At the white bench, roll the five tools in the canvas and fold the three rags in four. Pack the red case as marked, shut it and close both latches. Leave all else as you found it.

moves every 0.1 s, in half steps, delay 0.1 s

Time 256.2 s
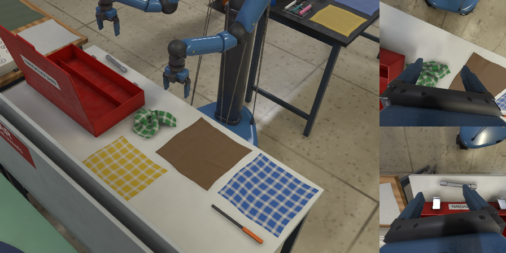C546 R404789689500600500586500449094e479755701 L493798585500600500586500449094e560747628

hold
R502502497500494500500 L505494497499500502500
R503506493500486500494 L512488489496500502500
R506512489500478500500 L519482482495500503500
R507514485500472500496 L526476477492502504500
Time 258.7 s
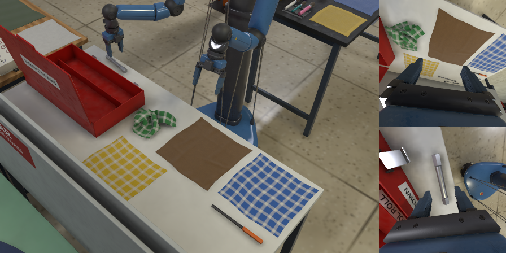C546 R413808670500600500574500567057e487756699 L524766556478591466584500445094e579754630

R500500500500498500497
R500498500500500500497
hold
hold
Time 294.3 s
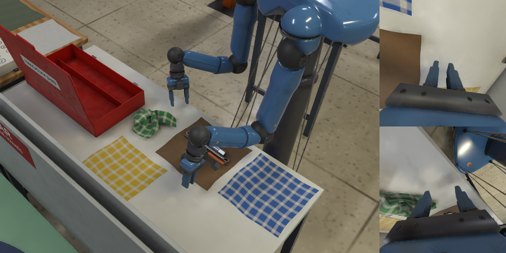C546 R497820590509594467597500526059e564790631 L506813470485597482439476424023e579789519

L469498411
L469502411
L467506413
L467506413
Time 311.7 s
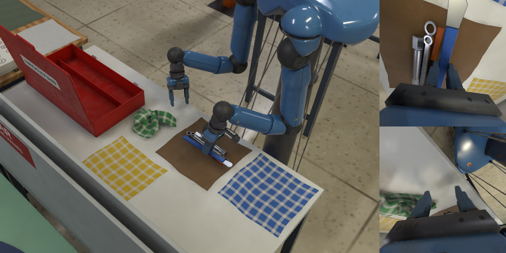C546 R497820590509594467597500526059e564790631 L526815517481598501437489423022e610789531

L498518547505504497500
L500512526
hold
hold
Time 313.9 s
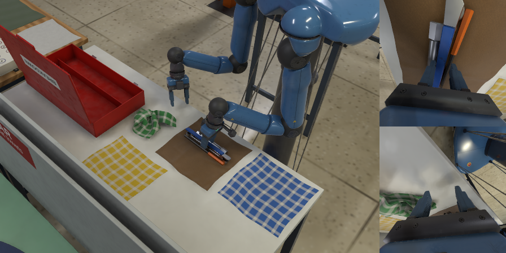C546 R497820590509594467597500526059e564790631 L527820530487599508433497426036e610789528

hold
R500498500 L500498500
R500490500e502490501 L500490500e500490500
R500478500e502478501 L500476500e500478500
R500466500e502466501 L500466500e500466500
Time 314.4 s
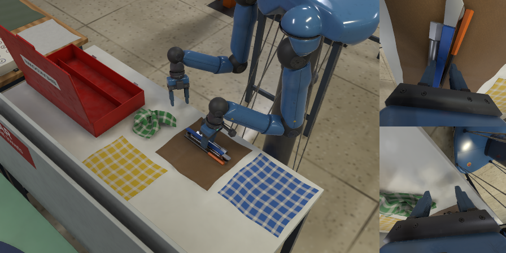C546 R497819590509594467597500526059e564789631 L527819530487599508433497426036e610788528

R502454501e500460500 L500456500e498460499
R500448500e498458499 L500450500e497458500
R500452500e498458499 L500452500e497458500
R500458500e500460500 L500458500e500460500
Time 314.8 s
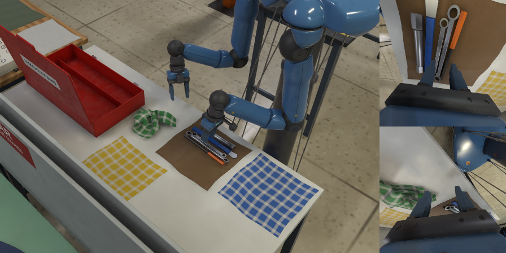C546 R497809590509594467597500526059e564781631 L527810530487599508433497426036e609780528

R500460500e502460501 L500460500e500460500
R500458500e500460500 L500458500e500460500
R500458500e500460500 L500458500e500460500
R500460500e502460501 L500460500e500460500
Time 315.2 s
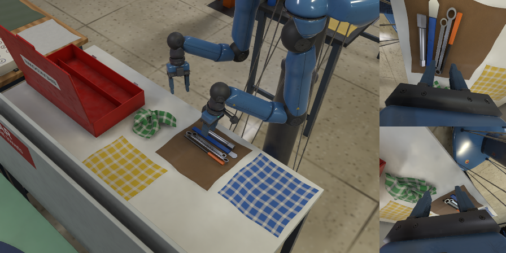C546 R497800590509594467597500526059e564772631 L527800530487599508433497426036e609771528

R500462500e502460501 L500462500e502460501
R500460500e502460501 L500460500e502460501
R500460500e502460501 L500460500e502460501
R500464500e503460500 L500464500e503460500
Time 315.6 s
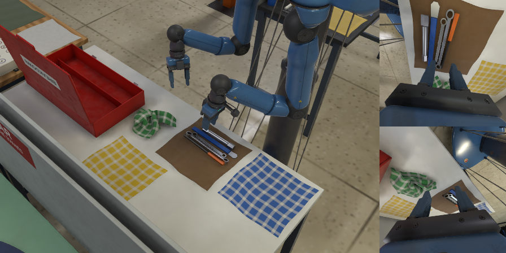C546 R497791590509594467597500526059e564763631 L527791529487599508433497426036e609761528

R500472500e506460502 L500472500e506458499
R500486500e506476502 L500486500e506474499
hold
hold
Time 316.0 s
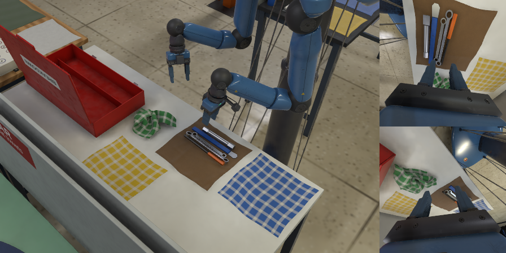C546 R497785590509594467597500526059e564755631 L527785529487599508433497426036e610753528

hold
hold
B500500501
B498498509
B495494522
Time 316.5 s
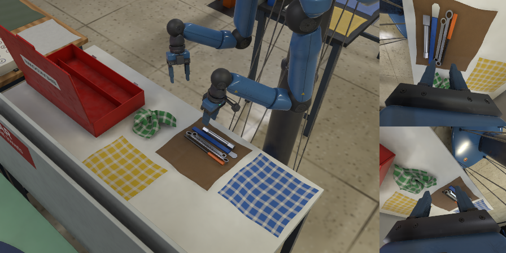C546 R497785590509594467597500526059e564755631 L527785529487599508433497426036e610754528

B493491536
B491488547
B488485558
L502498501 B487483565
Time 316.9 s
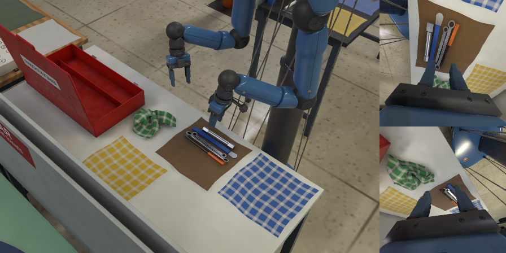C546 R498785584513594468593500536059e561755632 L534785527487599506441497419036e617754534

R502498501 B487482570
B487481571
B486482570
B487483566
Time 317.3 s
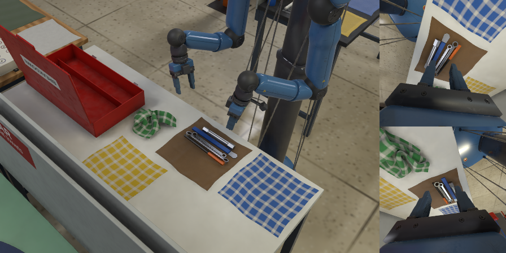C546 R504785573519594472584500555059e555755633 L552785524485599503459497409036e630754549

B489485558
B491488548
B493491536
B496494523
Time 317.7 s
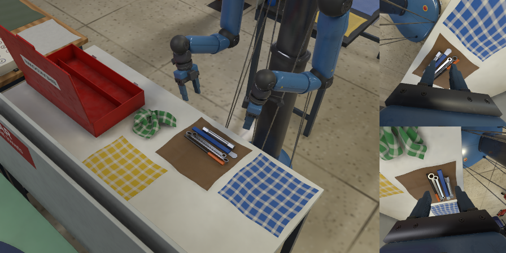C546 R510785564524594475572500569059e550755632 L566785525485599500477497403036e639754564

hold
hold
hold
hold
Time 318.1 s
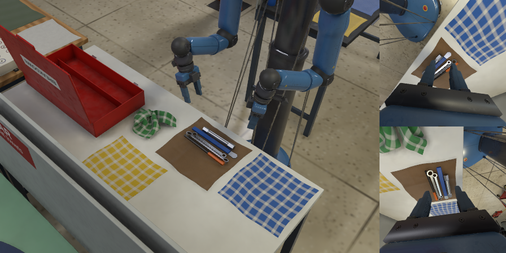C546 R512785562525594476569500572059e548755632 L569785526485599500481497402036e640754567

hold
hold
hold
hold
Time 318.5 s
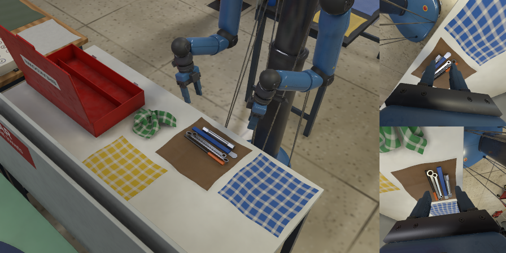C546 R512785562525594476569500572059e548755632 L569785525485599500481497402036e640754567

hold
hold
R506508499503500502497 L499508502500508497500
R512518502507498508493 L496518502498516496500
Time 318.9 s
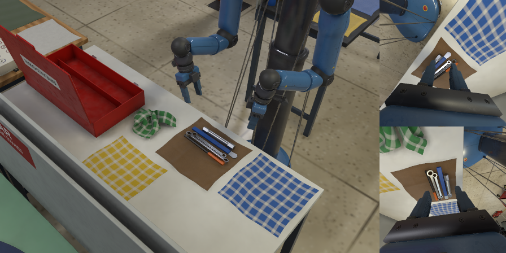C546 R512785562525594476569500572059e548755632 L569785525485599500481497402036e640754567

R517526504510498510500 L494524501498520496500
R520530503511498512488 L493528502498524493500
R520532503512498514500 L492532504498528493500
R520532503512498514495 L490532503498528493500
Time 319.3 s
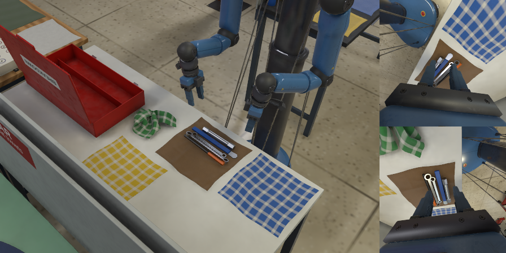C546 R515790563518597483568499573047e550755634 L568790526490599501466497406036e639754566

R520532503513498513500 L492532501499528492500
R519530502513500513495 L493530502499528492500
R519528502510500513500 L493528502498526493500
R517526504508498512500 L494526501497524495500
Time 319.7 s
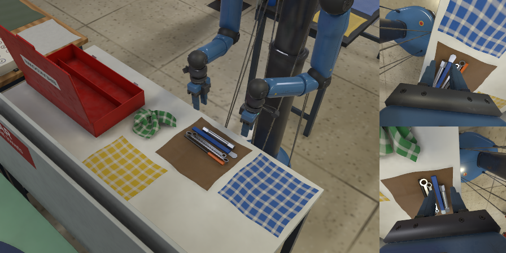C546 R520798563508599493568500574037e551755637 L566798526496600501446499416036e637754564

R515522504508498509500 L494522501498518496500
R512516502508498506500 L496516502500514497500
R506508499 L497508500500508497500
R500502500500500500497
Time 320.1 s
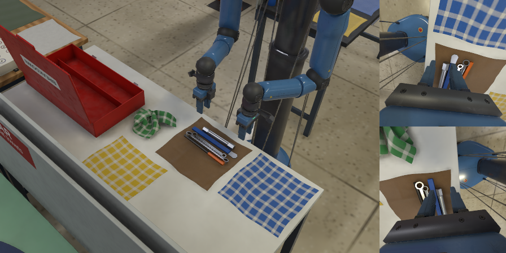C546 R523803564500600500567500575037e550755638 L565803527500600500434500425036e635755562

R500500500500500500497
hold
hold
R500500500500500500497
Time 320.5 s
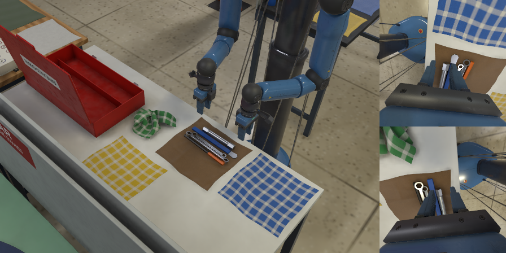C546 R523803564500600500567500575037e550755638 L564803526500600500433500426036e635755562

hold
hold
R500512500 L500512500
R500526503 L502528501
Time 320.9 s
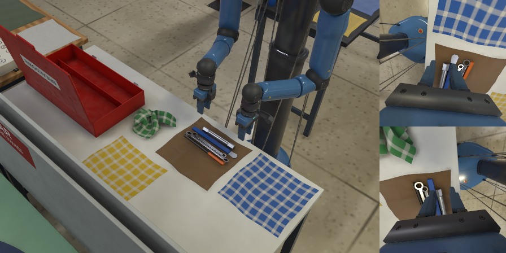C546 R523803563500600500567500575034e550755638 L564803526500600500433500426036e635755562

R500538503 L503540500
R500546503 L501546498499500502497
R499550502 L500548500
R499550502 L502548501500500500500
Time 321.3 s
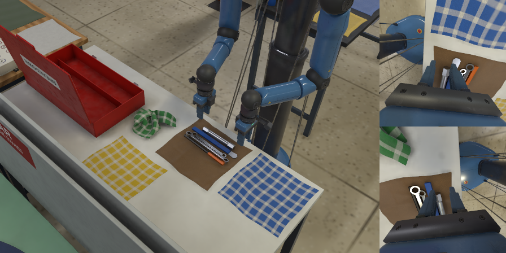C546 R523813564500600501567499575034e550755639 L565813526500600500433500426036e636755563

R499548502 L503548500
R500546503 L501548498
R499538502 L500538500
R500526500 L502526501
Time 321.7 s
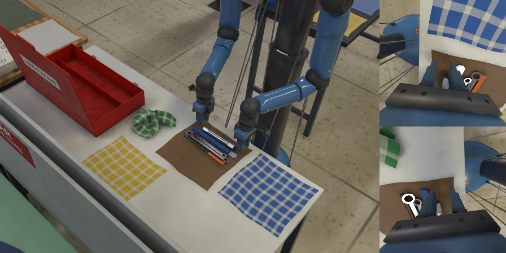C546 R523824565500600501567499575034e550755639 L565824526500600500433500426033e635755563

R502512501 L502514501
hold
R499500502
R500500500
R500500500
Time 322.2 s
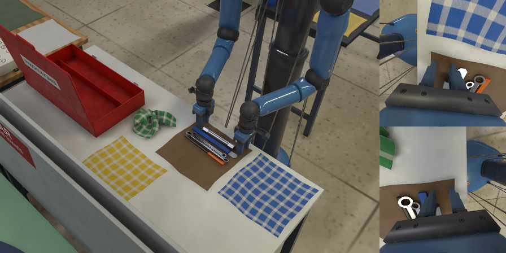C546 R523826565500600500566500575034e550755638 L565826526500600500433500426033e635755562

R500502500500500500497 L500502500
R500504500500500500496 L500504500
R500504500500500500509 L500506500
R500506500500500500492 L500508500500500500495
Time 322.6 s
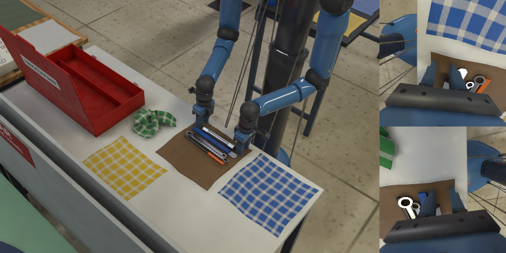C546 R523826564500600500566500575031e550755638 L565827527500600500433500426033e635755562

L498506499
R498506499500502500492 L497506498500500500490
R497504498500502500490 L497506498500500500490
R495504496500500500490 L498506496500500500490
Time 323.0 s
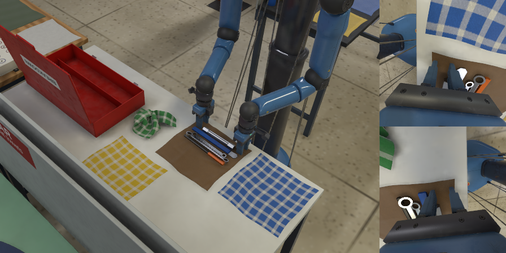C546 R523826564500600500567500574033e550755638 L565827526500600500433500426023e635755562

R495504496500500500490 L498506496
L498506496
R497504498499500502490 L498506496
R497504495499500502490 L498506496500500500492
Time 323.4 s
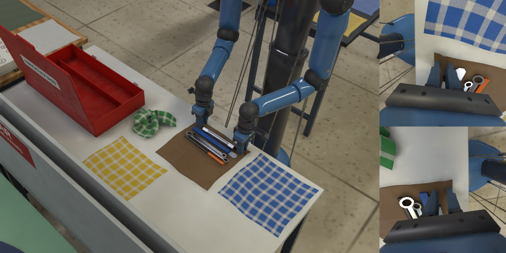C546 R522826564500600500567500574023e550755637 L564827526500600500433500426018e634755562

L498506496
R495504496500500500490 L498504496500500500497
R495502496500500500495
R495502496500500500493 L498506496500500500497
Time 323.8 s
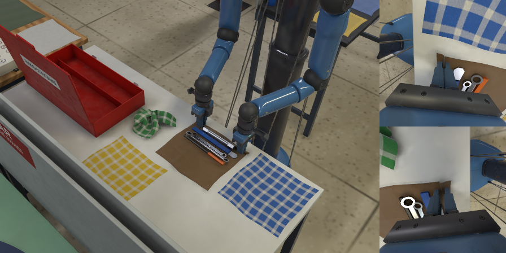C546 R522826563500600500567500574008e550755637 L564827525500600500433500426006e633755562

R498504496 L498506496
R498504496500500500495 L500506497
R497502498 L498506496
R497504498
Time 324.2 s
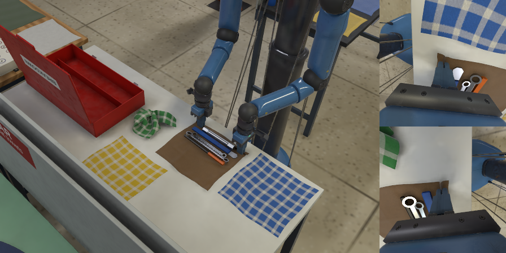C546 R521826563500600500567500574002e549755636 L563827525500600500433500426002e633755561

L498504496
hold
R498504499
hold
hold
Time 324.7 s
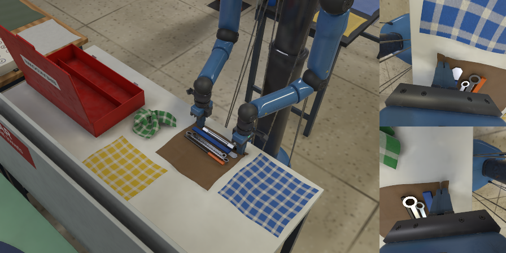C546 R521826562500600500567500574002e549755636 L563827524500600500433500426002e632755561

R498500499 L498500499
R497494498 L498494499
R495486496 L497486498
R495482493 L497482495
R493482492 L493480492
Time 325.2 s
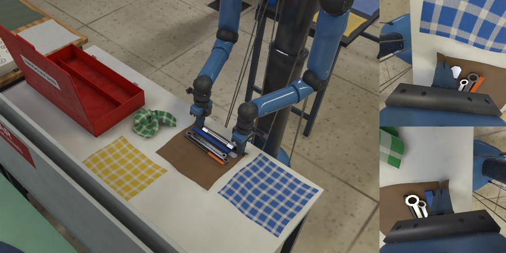C546 R520824562500600500567500574002e549755636 L562825524500600500433500426002e632755561

R492482491 L492482491
R490482490 L492484491
R490484490 L492484491
R490484490 L490484490
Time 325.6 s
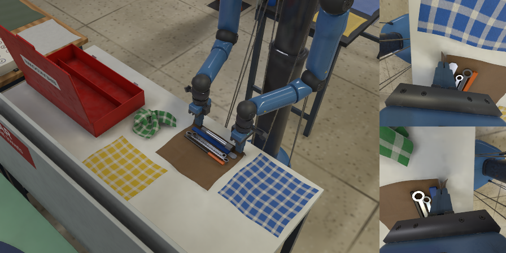C546 R518820560500600500567500574002e549755634 L561821522500600500433500426002e631755560

R490484490 L492484488
R490486490 L490486487
R490488487 L489488488
R488488486 L489490488
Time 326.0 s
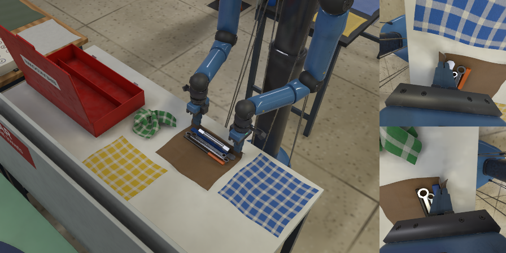C546 R516817557500600500567500574002e548755631 L558817519500600500433500426002e628755559

R487490487 L488490486
R487490487 L488488486
R488488486 L487488487
R490488487 L487488487
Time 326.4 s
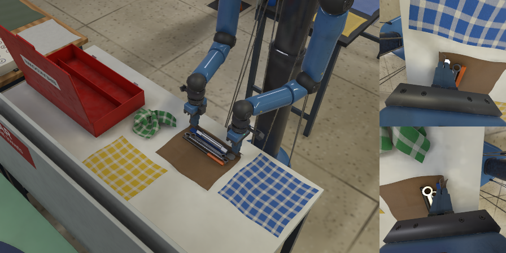C546 R513815554500600500567500574002e546755628 L556815516500600500433500426002e625755557

R490490490 L492490488
R492492491 L492492491
R493494492 L493492492
hold
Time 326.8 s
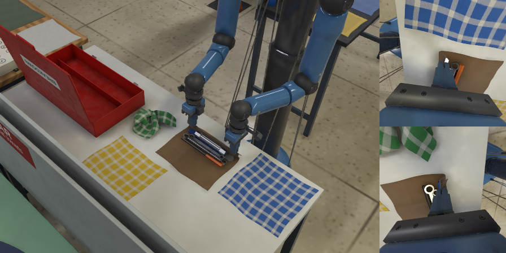C546 R511813552500600500567500574002e545755625 L554813514500600500433500426002e622755555

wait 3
L500500500
hold
L500500500
L502500501
hold
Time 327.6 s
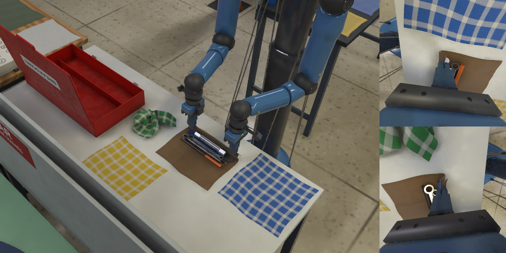C546 R511813551500600500567500574002e544755624 L553813514500600500433500426002e622755555

hold
R497500498504500498500 L497500498502500497500
R495502493507498495500 L493502492505500494500
R490504490509498492500 L492504488509500492500
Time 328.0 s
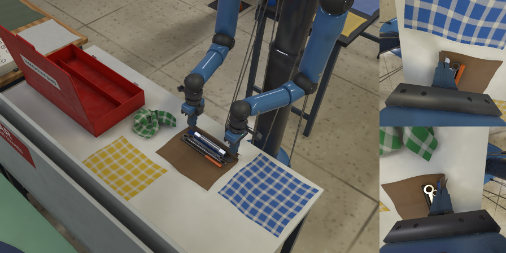C546 R511813551501600501567499574002e544755623 L553813514501600501433501426002e621755555

R489506488510500490500 L489504488510500490500
R489504488512500489500 L487506487510500490500
R490504490513500490500 L490506487512500489500
R490506490512500492500 L492506488512500489500
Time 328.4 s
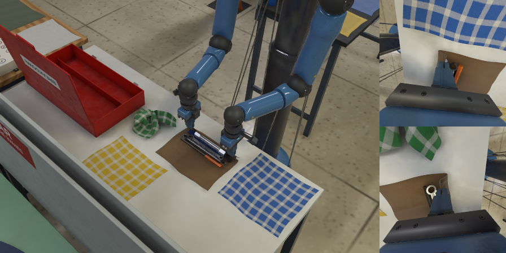C546 R509814549508599509566488574002e540753615 L551814511508599508433511426002e614754550

R490508490510500490500 L490508490510500490500
R490508490510500490500 L492508491510500490500
R492508491509500492500 L492508491509500492500
R493506492508500493500 L493506492508500493500
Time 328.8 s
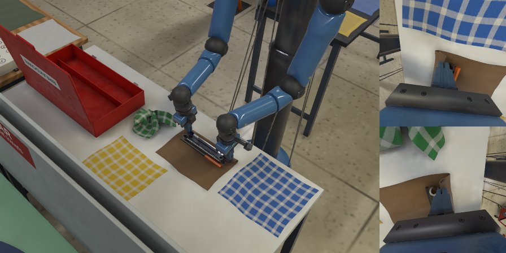C546 R507816547515597518565477573002e535751607 L549816509516597517435523428002e605751543

R495504496507500495500 L495504493507500495500
R497502498
hold
R500498500500500500500
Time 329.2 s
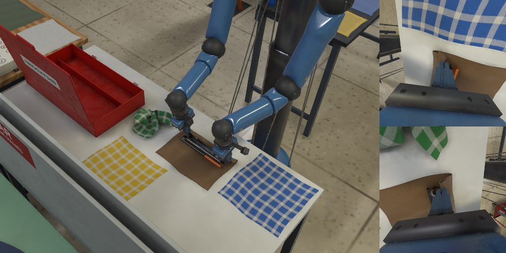C546 R506817545519596522564471571002e532749602 L548817507519596522436529429002e601749540

hold
hold
R500500500500500500540 L500500500500500500540
R500500500500500500540 L500500500500500500540
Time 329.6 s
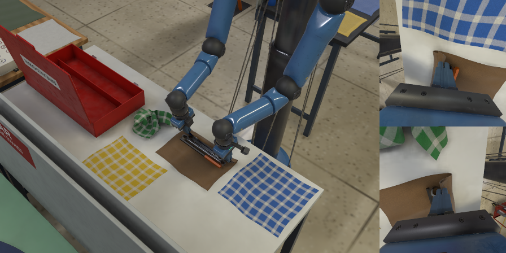C546 R506817545519596522564471571002e532749602 L548817507519596521436529429002e601749540

R500500500500500500540 L500500500500500500540
R500500500500500500540 L500500500500500500540
R500498500500500500540 L500500500500500500526
R500498500500500500531
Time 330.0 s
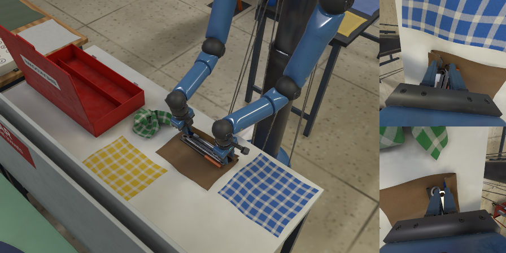C546 R506817545519596522564471571019e532749602 L548817507519596522436529429038e601749540

R500500500
hold
hold
hold
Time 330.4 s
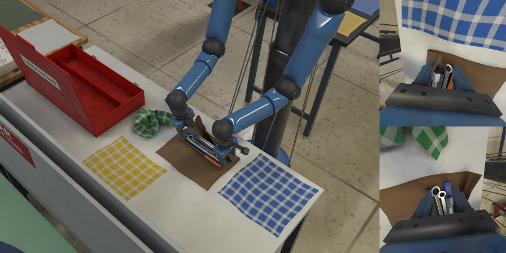C546 R506817545519596522564471571050e532749602 L548817507519596522436529429050e601749540

hold
hold
R498486499498500503508 L498486496496500502509
R497472495492500507522 L497472495493500505523
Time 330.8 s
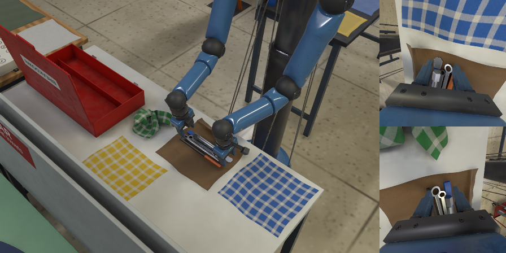C546 R506817545519596522564471571050e532749602 L548817507519596522436529429050e601749540

R495462493488500508500 L494460495491500508500
R497456495486500512533 L495454496486500512537
R500456500482502516500 L500456500482498516500
R505460507481500518511 L505460504479498519525
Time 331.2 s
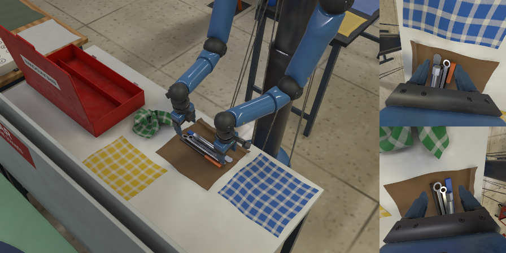C546 R504809544513598514565481573082e534751606 L546809506513598514434519427069e605751543

R505468507482500516500 L506468505482500516500
R505478504487500513500 L503478505487502510500
R502490501 L500488503493500505500
hold
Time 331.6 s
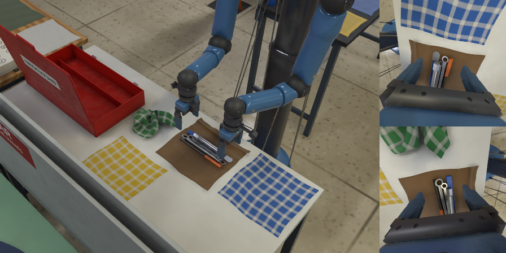C546 R505802545500600501567499574093e540754616 L548802507501600501433501426094e613754549

hold
hold
hold
hold
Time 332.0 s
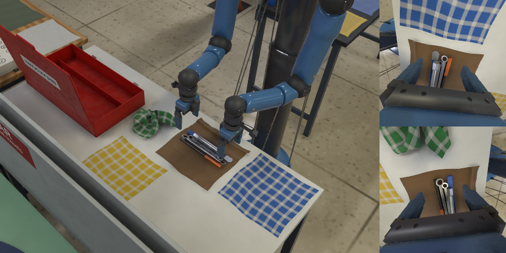C546 R505802545500600501567499575093e540754616 L547802507501600500434500425094e614754550

R503498502 L502498501
L502498501
hold
hold
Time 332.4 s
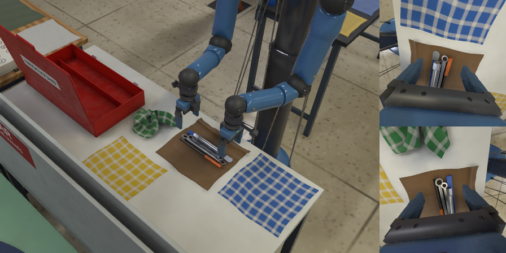C546 R506802545500600501567499575093e540754616 L548802507501600500434500425094e614754550

R507508495 L492510507
R516520487 L486520514
R523528480 L478528521
R526534477497500500500 L474536523
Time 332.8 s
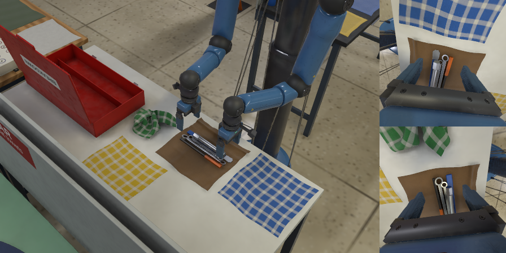C546 R507804544500600501567499575093e540754615 L546804509501600500434501425094e613754550

R527538476 L471538523500502503500
R527538476 L471538523
R522538479 L475540521
R518542484 L482542516
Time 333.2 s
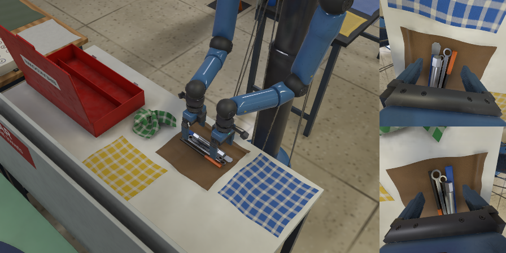C546 R513812538500600500567500575093e541753613 L540812514500600500433500426094e611753550

R510544490 L490544510
R502542497 L498542503
R500536500 L502536501
R500528503 L502528501
